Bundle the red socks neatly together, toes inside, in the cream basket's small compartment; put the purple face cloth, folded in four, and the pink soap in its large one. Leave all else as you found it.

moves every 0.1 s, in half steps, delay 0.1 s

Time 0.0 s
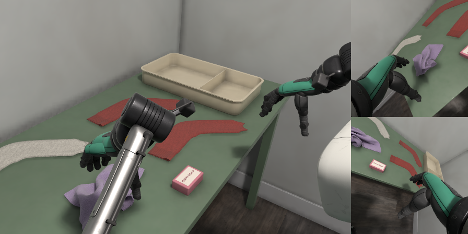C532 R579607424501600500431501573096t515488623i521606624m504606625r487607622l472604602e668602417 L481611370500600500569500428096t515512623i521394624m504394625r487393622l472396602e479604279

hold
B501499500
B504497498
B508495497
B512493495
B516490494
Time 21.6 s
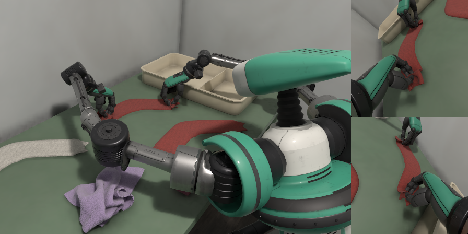C532 R509660534498600500400498504000t516543621i523557623m506557623r490541557l478541551e616621519 L448658505501600502441502419000t516457621i523443624m506444623r490458556l478459551e470625415

R496508502i500496499m500496499 L499508504t501492497
Rt501509497i500496499 Li500505499m500504499
Rm499496499
Ri499495499 Lr500499500
Rt500510497 Lt500491497
Rm500496498 Li499505499
R501490496m500495498 L502488497
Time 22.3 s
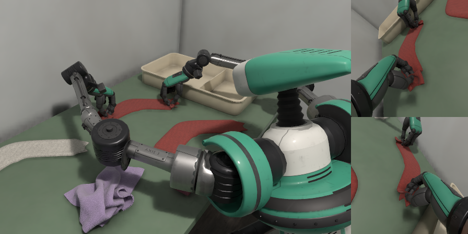C532 R508659534497600500400497504000t516542622i523556624m505556624r490543556l478542551e615621519 L448657505501600502441502419000t516457622i523443624m506444623r490457556l478459551e470625415

R504456488t500511496i499494498 L506454489t500490496m500505498
R512424481 L510424480i499506498
R522414474m500495498 L518414473
R533428470500498500500e527466500 L534428468500498500500
R546446469501496498500e540470503 L550446463498496499500
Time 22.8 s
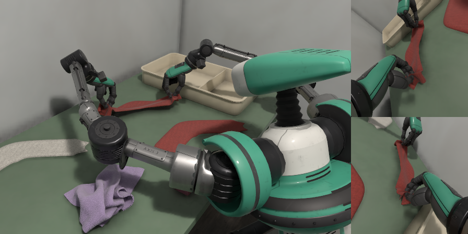C532 R510646530498600500400498504000t516543622i523557625m506555624r490543556l478542551e617616519 L450644501500600502441502419000t516457622i523443625m507444624r490457556l478459551e469620412

R559460464501494498500e554478505 L568460456500494497500
R573468460498494499500 L580470450500494497500e490496423
R581478458498492499500 L588480446498494499500
R582486461501492498500 L590486447498494499500
R580498463500494497500 L588498449500494497500
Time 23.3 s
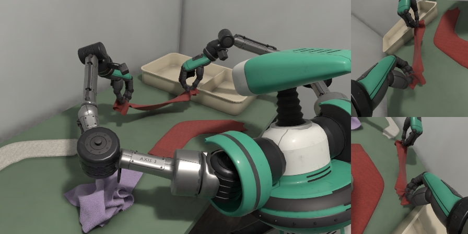C532 R527635521498600500400498499000t516543622i523557625m506555624r490543556l478542551e633611520 L469634489500600502445501416000t516457622i523443625m507444624r490457556l478459551e466619395

R578508463498494499500 L586508449500494497500
R576518462498492499500 L583514450500492497500
R575524464498492499500 L583520450500492497500
R571530466498494499500 L579526452498494499500
R565534466498494499500e563512480 L570530453498496499500
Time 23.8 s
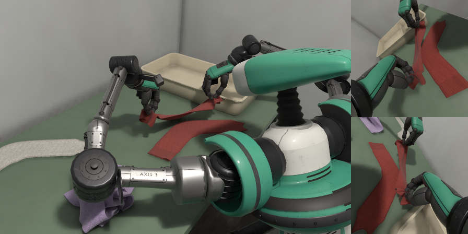C532 R548638510498600501400498493000t516543622i523557625m506555624r490543556l478542551e653615518 L492636475500600502451502413000t516457622i523443625m507444624r490457556l478459551e467621378

R554542465 L555538456
R540548467 L537546460500498497500
R526550472500498497500 L524548468
R517546478 L517548478
R511540486 L511548486
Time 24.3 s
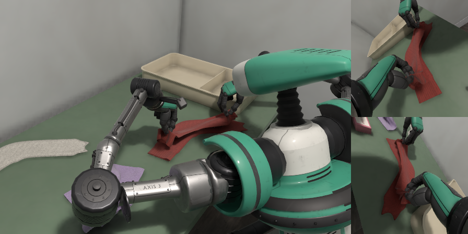C532 R561649502499600501401499490000t516543622i523557625m506555624r490543556l478542551e667620513 L505647464501600501454502411000t516457622i523443625m507444624r490457556l478459551e471624366

R502536494 L506546495
R500526497 L504534498
R498512499 L501516498
L500504500
hold
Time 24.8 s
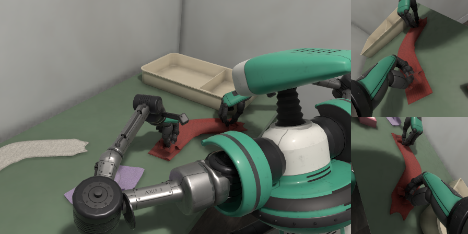C532 R562657500499600500401499490000t516543622i523557625m506554624r490543556l478542551e669622513 L507657463501600501454502411000t516457622i523443625m507444624r490457556l478459551e472625362

hold
L500500500
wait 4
R495486496500494497500 L500500497t500493497i499504498m499503498
R489472494501488496500 L498500496t500504500i500497500m500496500r500500503l500501501
R486468492500484493500 L496500495t499517502i500488500m500487501r501504506l501502506
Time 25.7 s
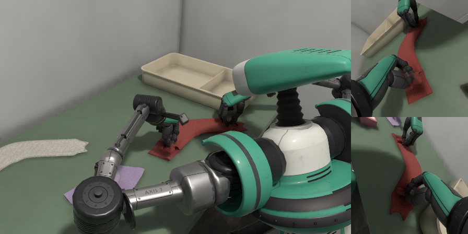C532 R561656499500600500401500488000t516543622i523557625m506554624r490543556l478542551e668622513 L507657463501600501454502411000t516457622i523443625m506444624r490457556l478459551e472625362

R484468491500484493500 L496502495t499521503i500486501m500485502r501504507l501502505
R480468490502484494500 L498500493t499519502r500501506
R477472488502486494500e458478513 L498500493t500509501m500494501l500500502
R471474486500486493500e450474513 L498500493t500504500i501497500r500500502
R466474482500484493500t500511496 L498500493r500500501l500500502
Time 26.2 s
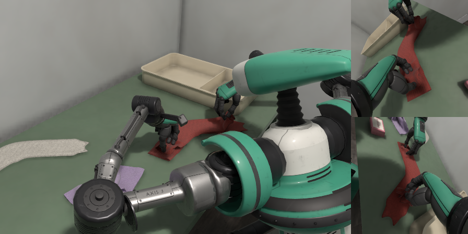C532 R557648497506600502404506474000t516543622i523557625m506554624r490543556l478542551e657618517 L506657461501600501454502411034t515478624i523429625m506429625r490460565l479461557e473625360

R463476480502484494500 L496500495m500498500r500500501l500500502
R461478478503486492500m500495498 L496500495
R457482478503486492500i499492498 L498494493
R452486477504484495500 L496484492t500497500i499501500m500502500
R452490477504484495500t500512495 L492456487t501491499i499504500m500504499r500500498l501500499
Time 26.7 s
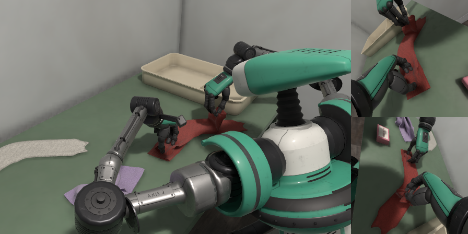C532 R547642492512599505409513461000t517543623i523557625m506554624r490543556l478542551e640612520 L505657459501600501454502411037t515479624i524427625m506427625r490460566l478461559e474625358

R450490473504484495500i499492497m500494498e430478493 L487426478t501487497i499506499m500506498r500500497l501500497
R441494468505482494500 L480416460t500503500i501500500m500499500r500500501l500500501
R432502464506478492500 L471420446t499507501i501498500m500498501r500500502
R427510460507476490500t500513495 L457430440500498500500i500497501l500500502e517506468
R427518460507474490500 L446442439500494500500e520512470
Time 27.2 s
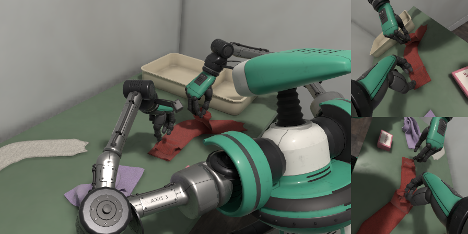C532 R531640484518598511418521446000t517542623i524556625m506554624r490543556l478542551e618608517 L501639451501600502454502411031t515475624i524430625m506429625r490460566l479461559e477624354

R432528464510472490500 L431458438498484499500e524514465
R440536467510470490500 L419472442497474500500
R455542474512470491500 L410482443499470502500
R469546482510472493500 L406488445499470502500
R484528491505482496500t499506497i499497498m500499498r500499502l500499501 L406488445499470502500
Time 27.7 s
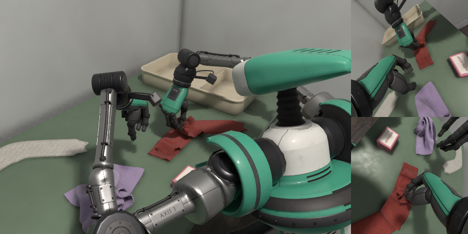C532 R514649476523594525438534429000t517542623i524556625m506554624r490543556l478542551e594609507 L481629435501600502469502405034t515477624i523428626m506429625r490460566l479461560e484627344

Rt498494500i500505499m500508500r500499504l501499503 L406488445499470502500
Rt498485501i500511500m500513501r500497507l501498507 L408488446499470502500e510506490
R502498501502500501500t498483502i500512501m500513502r500498507l500499505 L406488445499468502500e505506496
R500500500t499489501i500507501m500507501e503494500 L405490446499468502500
Rl500500502 L412490451499472502500e500496500
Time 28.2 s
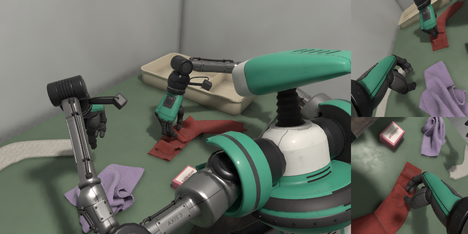C532 R512652475522593530444537426021t515530624i524566625m506566625r490540563l479539557e591611505 L456626420500600502497502400034t515477624i523428626m506429625r490460566l479461560e488628339

Rt500499500r500500502 L447490468499482502500e494498505
L481500488
Rl501500501
R500498500497500500500t500497500i500503500m500503500
R498472496487500510500t500492500i500508500m500508500l500500501
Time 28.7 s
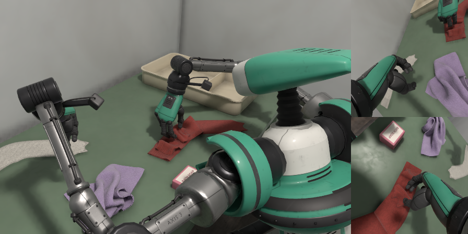C532 R512652475522593530444537426028t515525624i524568625m507568625r490540566l479539559e591609505 L444625413500600502511502401034t515477624i523428626m506429625r490460566l479461560e488628339

R498448496477500518500
R515442514472502521500
R535450534473504520500
R555468544482516514500e585512546
R568486543491530508500e599504542
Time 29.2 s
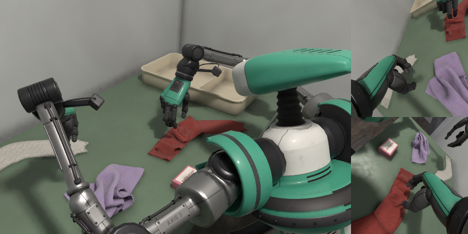C532 R515641477508599511440514422043t515518624i524576625m507576625r490540566l478539560e600613512 L444625413500600502511502401034t515477624i523428626m506429625r490460566l479461560e488628339

R576496542495536506500e608508536
R577498540495536506500e608508526
R579504542495536504500e607510518
R578502543495534504500e607508508
R578504543496534505500
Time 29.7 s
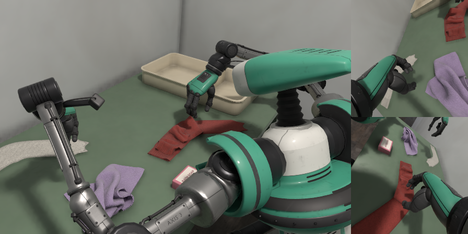C532 R534640488503600503417504444043t515518624i524576625m507576625r490540566l478539560e629615520 L444625413500600502511502401034t515477624i523428626m506429625r490460566l479461560e488628340

R577502540496536505500t500501500i500499500m500499500
R580510537496536505500
R579518534498536503500
R582534524497536500500
R578546513498534499500
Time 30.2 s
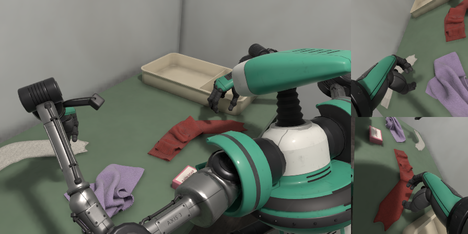C532 R556642499498600500403498474042t515518624i524575625m507575625r490540566l478539560e659619517 L444625413500600502511502401034t515477624i523428626m506429625r490460566l479461560e487628340

R549534504500520500500
hold
R500500500500500497500
hold
hold
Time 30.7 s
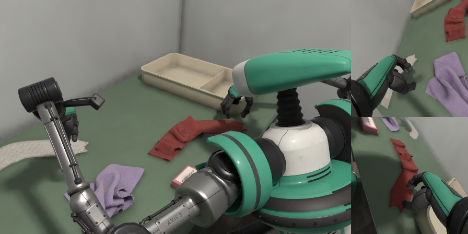C532 R566649500498600499401498490042t515518624i524575625m507575625r490540566l478539560e672622511 L444625413500600502511502401034t515477624i523428626m506429625r490460566l479461560e487628340

R498518499e504498498
R494538498502500501500
R494546498
R495542496
R497524498 L500498500
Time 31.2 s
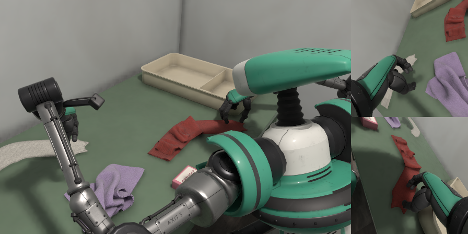C532 R566654500498600500401498490042t515518624i524575625m507575625r490540566l478539560e673623511 L444625413500600502511502401034t515477624i523428626m506429625r490460566l479461560e488628339

R498508499
hold
hold
hold
R500502500
R500504500
Rm500501500
hold
R500506500t501500501
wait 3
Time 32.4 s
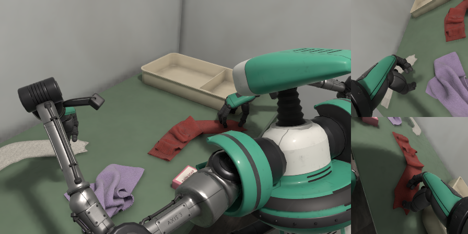C532 R565659500498600500401498490042t515518625i524575625m507575625r490540566l478539560e672624511 L444624413500600502511502401034t515477624i523428626m506429625r490460566l479461560e488628339

Rt500503500i500498500m500497500
R498506499t501507499i500497500r500500499l500500499
R496504499t501514498i500494499m500494499r500500497l501500497
R494504501t502519496i499491499m500492498
R493504500t501516496i499492498m499492498r500500497l501501497
Rt501510497i499493498m499494498r500500497
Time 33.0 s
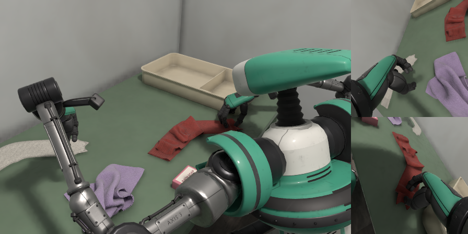C532 R564659500498600500401498490023t516531623i523569625m507569624r490540564l479539557e672624511 L444625413500600502511502401034t515477624i523428626m506429625r490460566l479461560e488628339

R496502499t500506499i500494499m500495499r500500497l500500498
R496502499r500500497l500500498
R493504500t500503500i500497500m500497500r500500497l500500498
R493504500t500504499i500496500m500497500r500501497l500501498
R496504499t500504499m500497500l500501498
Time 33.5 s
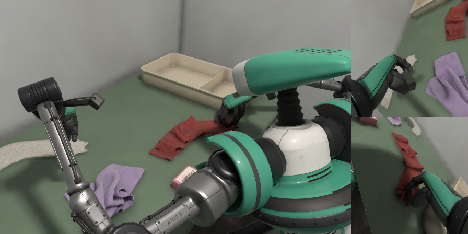C532 R562659499498600500401498490002t517542620i523559623m506560622r490540559l479540553e670625512 L444624413500600502511502401034t515477624i523428626m506429625r490460566l479461560e488628340

R496504499t500504499i500498500m500497500r500501498l500501498
R496504499t500505499i500498500m500497500
R493506500t500506498i500498500m500497499r499501499
R493504500t500507498i500497500m500497499
R493504500m500497499r500502499
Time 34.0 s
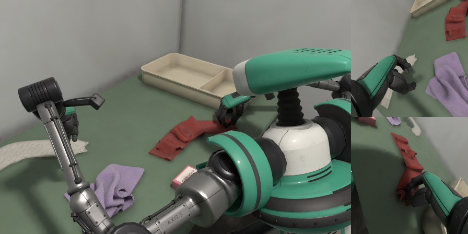C532 R561659499497600500401497490000t516542621i523556623m506557623r490541557l478541551e669625513 L444624413500600502511502401034t515477624i523428626m506429625r490460566l479461560e488628340

R494506498t500508498
Ri499497499m500497499
R500504500m500496499
Rt501509497i499496499
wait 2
Ri500495499m499496499
R497496500501498498500
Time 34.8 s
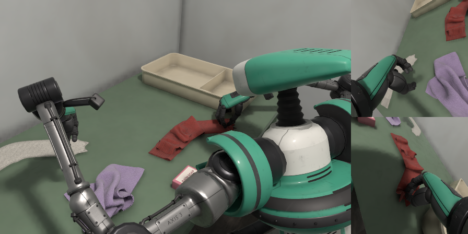C532 R560659499498600500401498490000t516542622i522556624m506556623r490543556l478541551e667625514 L444624413500600502511502401034t515477624i523428626m506429625r490460566l479461560e488628339

R486474495502488491500t501510496
R472450487501474486500i499495498m500496498
R455440476502468484500t501511496
R442442471505468484500
R429452464506470485500e380460517
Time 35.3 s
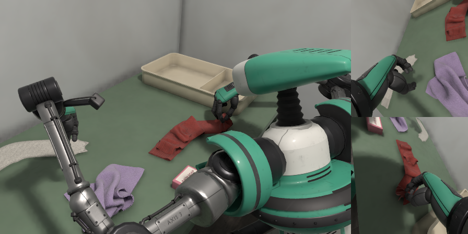C532 R555651497506600501404506474000t516542622i523556624m506555623r490543556l478541551e654621518 L444624413500600502511502401034t515477624i523428626m506429625r490460566l479461560e488628340

R422464461505470486500i499494498m500496499e378464506
R417478458506470489500e379468494
R415490456506472489500e382474484
R417502458508472489500e386484475
R420512457508472489500i499493498m500496498e391488466
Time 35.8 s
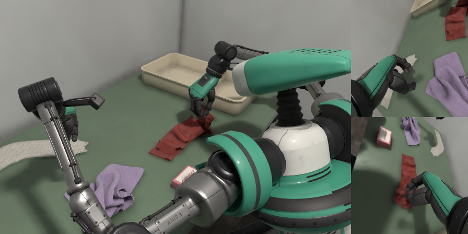C532 R534642487518598510416520449000t516543622i523556624m506555624r490543556l478541551e621611519 L444624413500600501511502401034t515477624i523428626m506429625r490460566l479461560e487628340

R427524460510470490500
R435536466510468490500
R449546474510468490500t500512496m500495498
R466548482512470491500t500511496
R484530491508480496500t500505498i499498499m500500499r500499502l500500501
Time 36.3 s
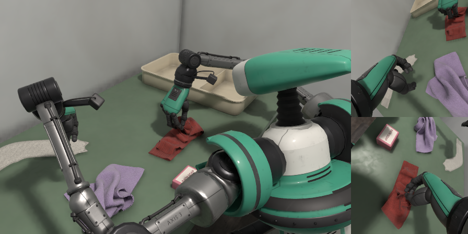C532 R515650478524594525437534430000t517542623i524555625m506554624r490543556l478541551e595611508 L444625413500600501511502401034t515477624i523428626m506429625r490460566l479461560e488628339

Rt499493500i500506500m500508500r500499504l500499503
Rt498484501i500512500m500513501r500497507l501498507
Rt499483502i500512501m500512502r500498507l500499504
Rt499490501i500507500m500506501
Ri500502500l500500502
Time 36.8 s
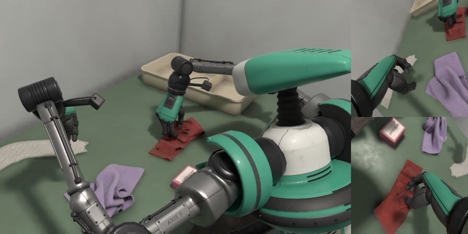C532 R513654477523592530444538426022t515529624i524566625m507566625r490540563l479540557e591613506 L444624413500600502511502401034t515477624i523428626m506429625r490460566l479461560e488628339

Rr500500502
R501494498499500502500t500497500i500502500m500502500
R496472495487500510500t500492500i500508500m500508500l500500501
R496450495477500518500e522504517
R512442514472502521500e543506530
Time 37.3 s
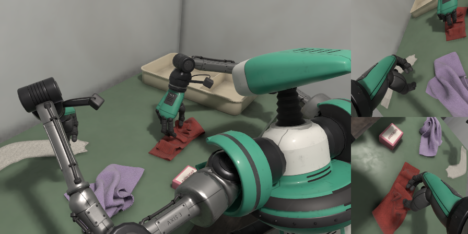C532 R512650476518595524442530424037t515521624i524573625m507573625r490540566l478540559e592613507 L444625413500600502511502401034t515477624i523428626m506429625r490460566l479461560e488628339

R525448534472504521500e560514537
R530470543478514519500
R528492543486526515500
R523504542488532513500
R523506542488534513500
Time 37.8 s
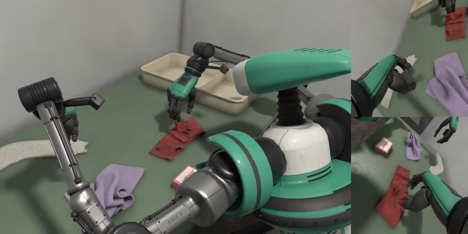C532 R518642484503600504429505430043t515518624i524576625m507576625r490540566l478540559e608617516 L444625413500600502511502401034t515477624i523428626m506429625r490460566l479461560e488628339

R526508542488532513500
R529510542489530512500
R542526541492522511500e580528513
R551540538492512511500e586534509
R536530525495506506500
